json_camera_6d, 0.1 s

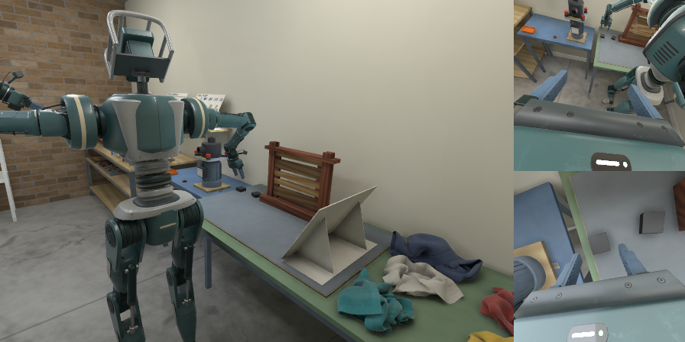R -114 28 1770, 24 85 46, 62 23 -75, 68. L -840 -238 1092, 64 37 67, 64 23 -73, 110. Base. Camera 620, 3 -96 -26
{"right": {"position": [-0.114, 0.028, 1.770], "rotation": [0.745, -0.470, 0.473, 0.621, 0.229, -0.750], "gripper": 0.068}, "left": {"position": [-0.840, -0.238, 1.092], "rotation": [0.427, -0.899, 0.092, 0.641, 0.230, -0.733], "gripper": 0.110}, "base": [0.000, 0.000, 0.000]}

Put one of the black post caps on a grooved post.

{"right": {"position": [-0.118, 0.065, 1.786], "rotation": [0.704, -0.499, 0.505, 0.667, 0.221, -0.711], "gripper": 0.068}, "left": {"position": [-0.840, -0.237, 1.092], "rotation": [0.427, -0.900, 0.092, 0.641, 0.230, -0.733], "gripper": 0.110}, "base": [0.000, 0.000, 0.000]}
